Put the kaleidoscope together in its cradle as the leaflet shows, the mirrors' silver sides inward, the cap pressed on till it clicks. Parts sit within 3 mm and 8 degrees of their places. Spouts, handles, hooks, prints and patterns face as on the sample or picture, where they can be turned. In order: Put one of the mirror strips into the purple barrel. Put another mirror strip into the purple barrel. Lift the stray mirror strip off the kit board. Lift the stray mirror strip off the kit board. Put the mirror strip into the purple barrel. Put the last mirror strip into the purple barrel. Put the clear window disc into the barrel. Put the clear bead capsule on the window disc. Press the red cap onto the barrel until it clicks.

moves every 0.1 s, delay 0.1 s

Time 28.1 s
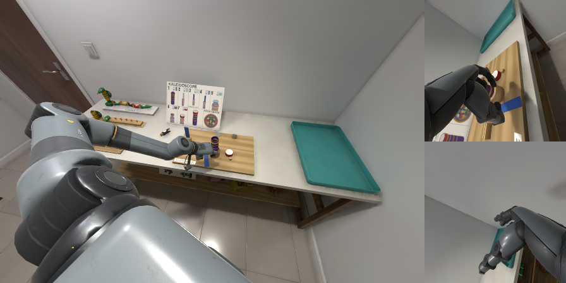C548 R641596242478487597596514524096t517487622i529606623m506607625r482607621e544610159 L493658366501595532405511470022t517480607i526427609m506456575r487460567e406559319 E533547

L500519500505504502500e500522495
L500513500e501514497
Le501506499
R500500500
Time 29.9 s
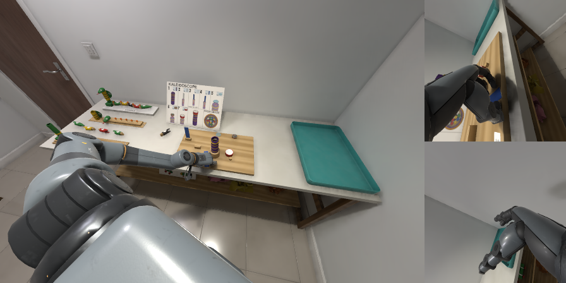C548 R641596242478487597596514524096t517487622i529606624m506607625r482607621e544611159 L492675367500592540403510478017t517478607i526431609m506456575r487460567e407577315 E533547

Li499505500
Lt500498500i499505500
Lt500497500i499505500
Lt500499500i500500501
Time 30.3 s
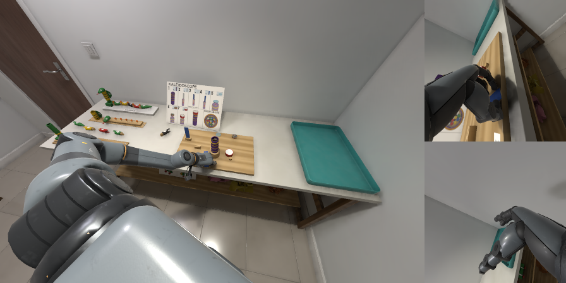C548 R641596242478487597596514524096t517487622i529606623m506607625r482607621e544611159 L492675367500592540403510478011t517475607i525437609m506456575r487460567e407577315 E533547

Lt501498500i500502499m500500499r500500499
Lt501497499i500503498m500500497r500500497
Li500504498
Lm500500497r500500497
Lm500500497r500500497
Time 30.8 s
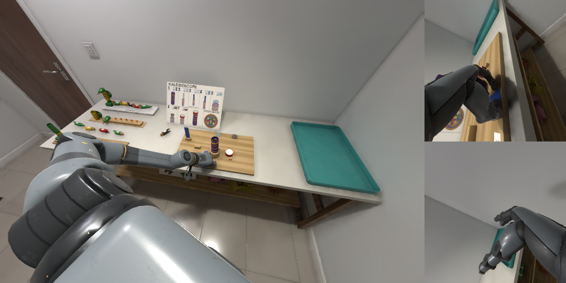C548 R641596242478487597596514524096t517487622i529606623m506607625r482607621e544611159 L492675367500592540403510478010t517473608i525437609m506456573r487459564e407577315 E533547

Lm500500497r500500497
hold
Lm500500497r500500497
hold
L501500500499499500500
L502498500497498500500m500499498r500499499
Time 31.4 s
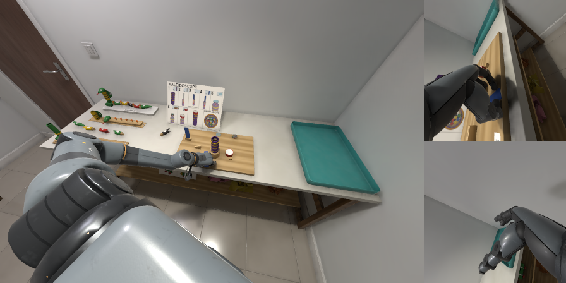C548 R641596242478487597596514524096t517487622i529606624m506607625r482607621e544611159 L492675367500592540403510478010t517473608i525437609m506456567r487459559e407577315 E533547

L503495500494495499500t501499499i500504498
L503492500491493498500t500500499i500503499r500499500
L503489499489491498500m500501501r500500502
L502487498487490498500m500501502
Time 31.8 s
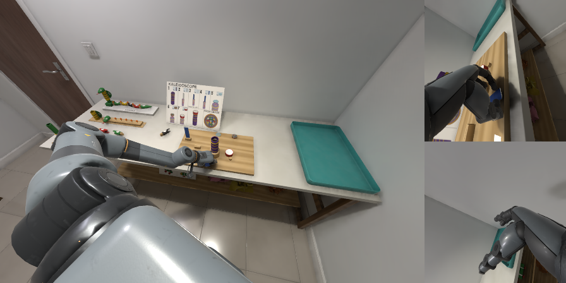C548 R641596242478487597596514524096t517487622i529606623m506607625r482607621e544611159 L493672366499595530405508469011t517474608i525437609m506455566r487458559e409572319 E533547

L499487498486489497500m500501502
L498487497485488496500
L496487497485488496500
L494488498486489495500
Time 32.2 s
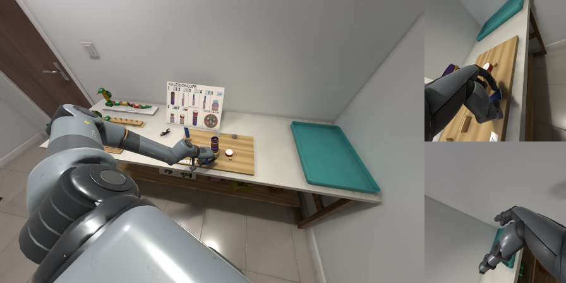C548 R641596242478487597596514524096t517487622i529606624m506607625r482607621e544611159 L493666364500600508413504451011t517474608i525437609m506456568r487459560e411562323 E533547

L494488498486489494500
L494488500486489494500
L494489502487489493500
L494490504487489492500
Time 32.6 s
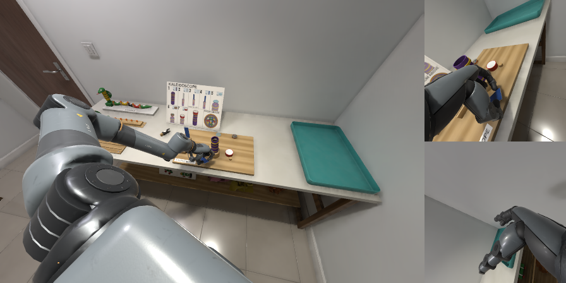C548 R641596242478487597596514524096t517487622i529606623m506607625r482607621e544611159 L491661363509599487423499437011t517474608i525437609m506456568r487459560e410555323 E533547

L494491506487488492500
L495490508488488492500
L496491510489489491500
L496492512489489490500
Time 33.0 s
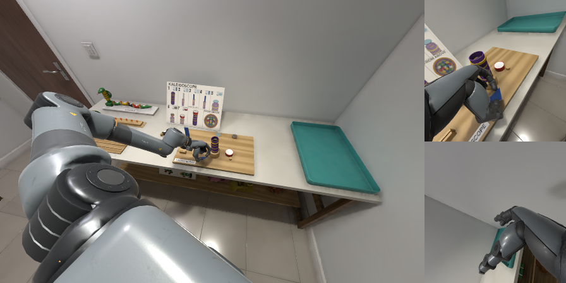C548 R641596242478487597596514524096t517487622i529606624m506607625r482607621e544611159 L489657365525593472435494424011t517474608i525437609m506456568r487459560e408553322 E533547

L496493512489489489500
L495493512490489489500
L494494511490488489500
L493495511490488488500t500498499i500503499m500500501r500500501
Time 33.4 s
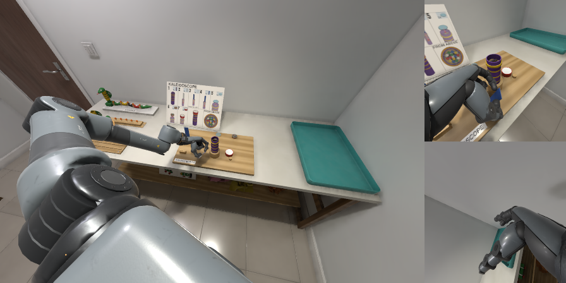C548 R641596242478487597596514524096t517487622i529606623m506607625r482607621e544611159 L488653371545581463448491415011t517474608i525437609m506456568r487459560e406554320 E533547

L492496510491489488500e494512493
L490496510492489488500e494511493
L489496509493488487500
L489496508493488487500
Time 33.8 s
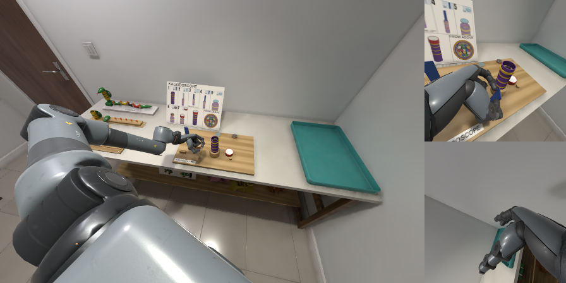C548 R641596242478487597596514524096t517487622i529606623m506607625r482607621e544611159 L485650375565566463461487409010t517474608i525437610m506456569r487459561e404558318 E533547

L488498506493489487500
L489497505495489487500
L490497504496490489500
L492496503497492491500
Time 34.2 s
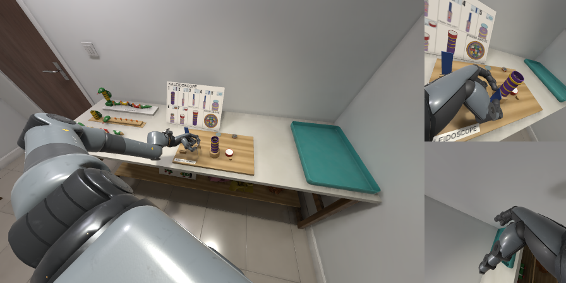C548 R641596242478487597596514524096t517487622i529606623m506607625r482607621e544610159 L480648378582548470475484405010t517474608i525437610m506456569r487459561e402562314 E533547

L495494502498495494500
L498493500499498497500
hold
hold
